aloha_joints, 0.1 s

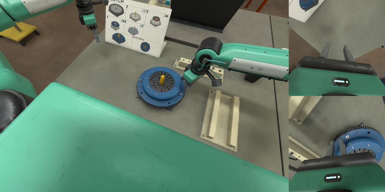R joints 90 26 -101 110 -93 79 24, 492 -41 911, -1 1 -100, -87 49 1, 17. L joints 96 73 -96 97 92 -90 -23, 552 495 989, -1 -1 -100, -73 -68 1, 46. Torso joints 630. Base. Camera 115 28 1402, 44 19 -88, 40 -92 0
[1.683, 1.278, -1.682, 1.699, 1.612, -1.567, -0.406, 0.42, 1.574, 0.448, -1.758, 1.927, -1.626, 1.386, 0.426, 0.16, 0.630, 0.000, 0.000, 0.000]

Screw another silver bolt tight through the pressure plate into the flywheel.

[1.683, 1.278, -1.682, 1.699, 1.612, -1.567, -0.406, 0.42, 1.581, 0.467, -1.761, 1.818, -1.607, 1.377, 0.305, 0.16, 0.630, 0.000, 0.000, 0.000]
